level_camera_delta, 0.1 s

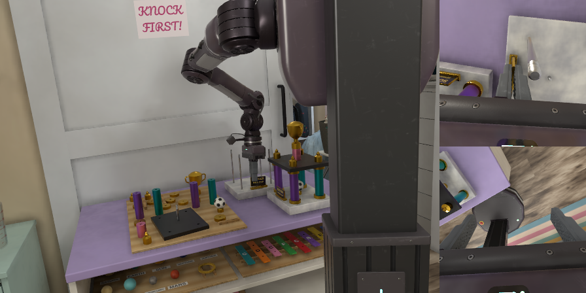R 495 123 1095, 0 100 0, 99 0 -12, 110. L 91 387 1229, -5 99 -15, -30 12 94, 3. Base. Camera 459, -2 21 98, 100 9 0

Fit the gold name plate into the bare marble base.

R500500500 L501501502502499500498 B500500500
